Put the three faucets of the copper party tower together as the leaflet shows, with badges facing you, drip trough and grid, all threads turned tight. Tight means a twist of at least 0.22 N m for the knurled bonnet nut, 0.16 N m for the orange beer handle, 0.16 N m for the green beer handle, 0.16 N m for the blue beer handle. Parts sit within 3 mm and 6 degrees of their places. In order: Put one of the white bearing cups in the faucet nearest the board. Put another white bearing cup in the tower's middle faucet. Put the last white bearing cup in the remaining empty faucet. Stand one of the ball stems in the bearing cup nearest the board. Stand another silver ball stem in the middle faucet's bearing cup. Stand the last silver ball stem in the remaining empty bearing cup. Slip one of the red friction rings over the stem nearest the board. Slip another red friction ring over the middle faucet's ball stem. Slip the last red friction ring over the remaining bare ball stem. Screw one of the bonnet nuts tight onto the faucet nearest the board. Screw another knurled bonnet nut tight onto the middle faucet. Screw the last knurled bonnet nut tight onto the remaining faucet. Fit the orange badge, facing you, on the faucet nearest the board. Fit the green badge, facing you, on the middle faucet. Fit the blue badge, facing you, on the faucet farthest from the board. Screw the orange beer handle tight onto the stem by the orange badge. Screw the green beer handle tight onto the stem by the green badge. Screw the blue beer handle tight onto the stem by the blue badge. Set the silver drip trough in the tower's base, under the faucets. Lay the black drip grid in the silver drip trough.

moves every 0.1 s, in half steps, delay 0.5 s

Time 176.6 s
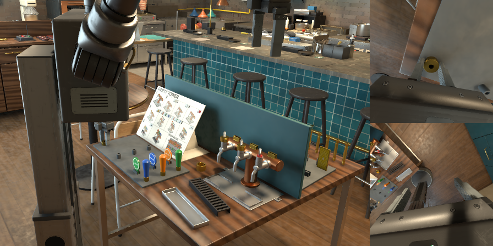C521 R539537452500600500515500401110e488472416 L394703687500600500574500433035e414573677

L615466421498454501500
L615466421498454501500
L617464421500454500500
L614466420500454500500
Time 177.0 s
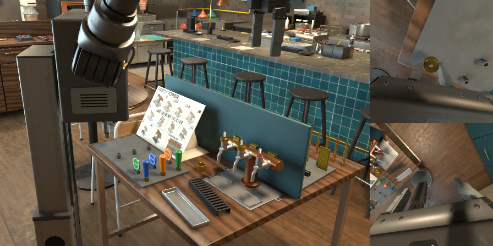C521 R539537452500600500515500401110e488472416 L402689682500600501581501441035e413557680

L614466420500452500500
L616466419500452500500
L615466421500454500500
L616466419498452501500
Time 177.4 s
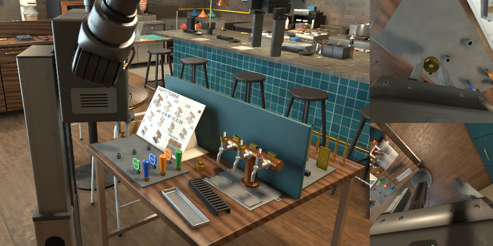C521 R539537452500600500515500401110e488472416 L425682666500600500595500470035e413551681

L614466420498452501500e605558486
L614466420501452502500
L615466421501452502500
L614466420501452502500e640538457
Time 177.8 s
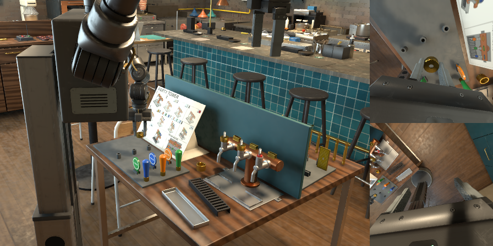C521 R539537452500600500515500401110e488472416 L448675650500600500600500502035e420557681

L614466420500452500500e649508448
L614466420500452500500e656476442
L614464420500452500500e654450432
L614464420500452500500e643440423
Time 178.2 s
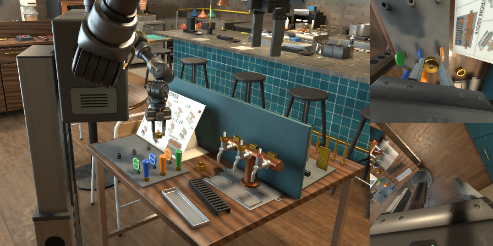C521 R539537452500600500515500401110e488472416 L471668634501600500594500533035e439569678

L616462419500452500500e630436414
L615464421500452500500e609452411
L615464421500452500500e592464410
L612466420500452500500e585462402
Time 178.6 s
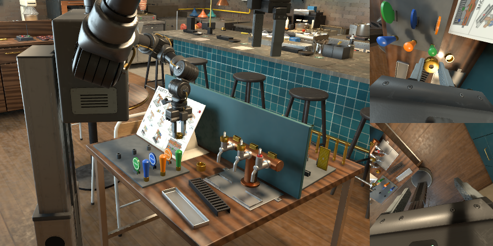C521 R540537452500600500515500401110e487472416 L494661618500600500579500562035e469571669

L614464420499452498500e575464401
L617464421499454498500e565476398
L614464420499454498500e557484394
L611466421500454500500e552472384
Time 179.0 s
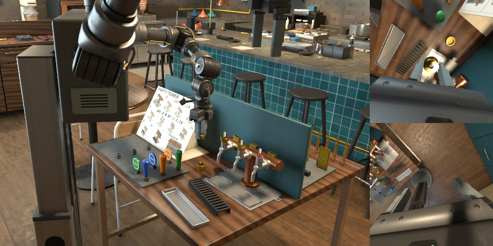C521 R540537452500600500515500401110e488472416 L517654602500600500554500584035e495560652

L607466424499456498500e548472379
L597468436499462498500e534478387
L576478449499468498500
L554498465499478498500
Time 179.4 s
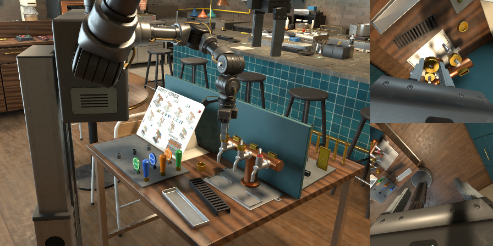C521 R540537452500600500515500401110e488472416 L541647586500600500524500597035e510553632

L532518481502488499500
L515528493502494499500
L506524498
L501516502
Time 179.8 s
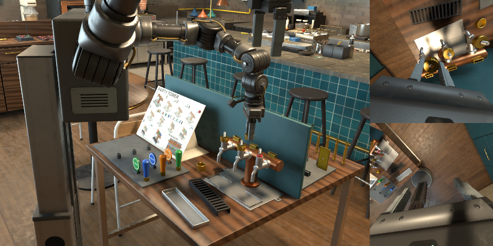C521 R540537452500600500515500401110e488472416 L562641571499600500494500600035e520549608

L499510503
L498504501
L498504501
hold
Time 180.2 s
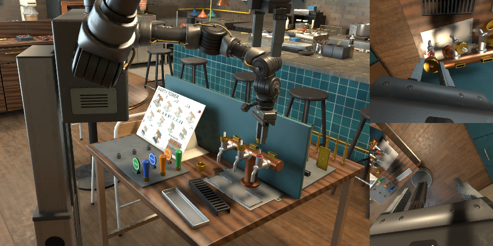C521 R540537452500600500515500401110e488472416 L570642566500600500483499598035e521552596

hold
hold
L500508500
L500518500
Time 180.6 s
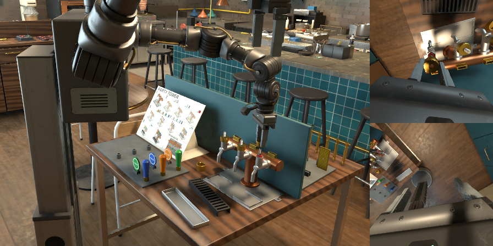C521 R540537452500600500515500401110e488472416 L570645566500600500482500598035e521554595

L498526501
L500526500
L500518500
L500512500
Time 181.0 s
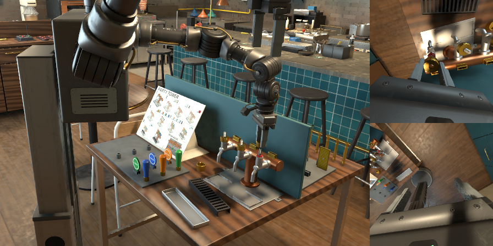C521 R540537452500600500515500401110e488472416 L570645566500600500482500598035e521554595

L498510501
L499510498
L499506498
hold
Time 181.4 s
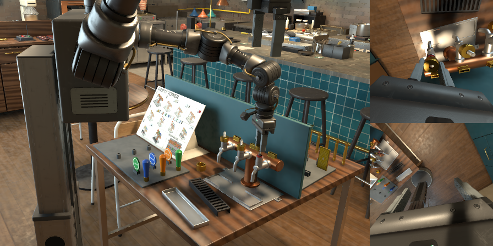C521 R540537452500600500515500401110e488472416 L570650566500600500482500598035e521557594

hold
hold
L498508501502500487500
L496516501504500475500
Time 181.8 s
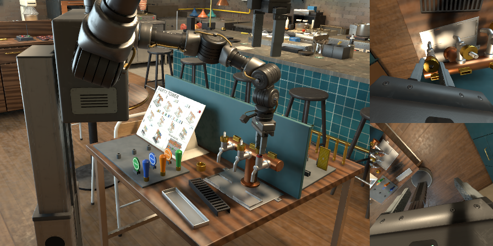C521 R539537452500600500515500401110e488472416 L570653566500600500482500598035e521559593

L494520500504500473500
L496514499502500480500
L500508500
L503506501
L504504501
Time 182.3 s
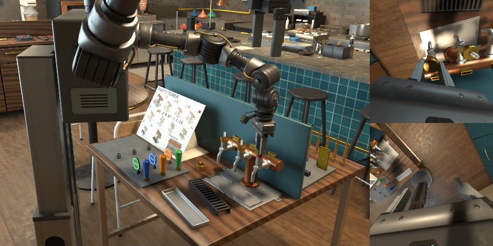C521 R540537451500600500515500401110e488472416 L570653566503600501482499598035e521559595

L506502500
L504502501499500509500
L505502503496500518500
L501502502495500523500
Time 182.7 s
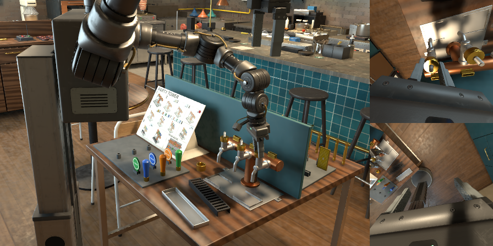C521 R539537452500600500515500401110e488472416 L569656566517599503482500598035e520561603

L500502500496500520500
L498502501500500513500
hold
hold
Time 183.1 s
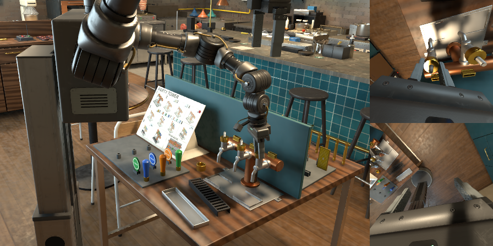C521 R539537452500600500515500401110e488472416 L570657566514599503483500598035e520562601

hold
hold
L500500500500550500500
L501500502500600500500e505476496
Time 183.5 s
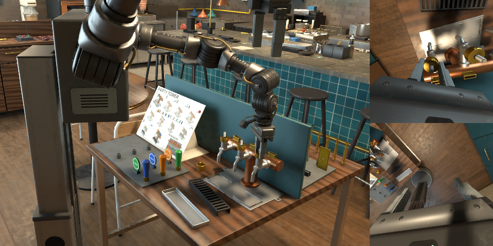C521 R540537452500600500515500401110e488472416 L570658566501600500483500598035e520563592

L501500502500628500500
L501500502502628499500
L501500502502628499500e503482495
L501500502502628499500e499492498
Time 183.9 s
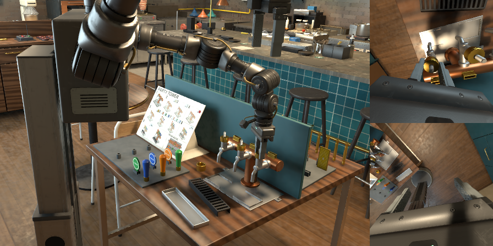C521 R540537452500600500515500401110e488472416 L570658566500600500483500598035e520563592

L501500502502628499500e503500495
L501500502502628499500e503502495
L501500502502630499500e499502498
L501500502502630499500
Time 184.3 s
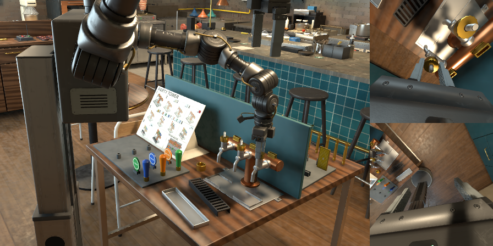C521 R539537451500600500515500401110e487472416 L570658566500600500556500583035e521558591

L501500502502630499500e499502498
L501500502500628500500
L501500502500628500500e500504500
L501500502500630500500e501502497
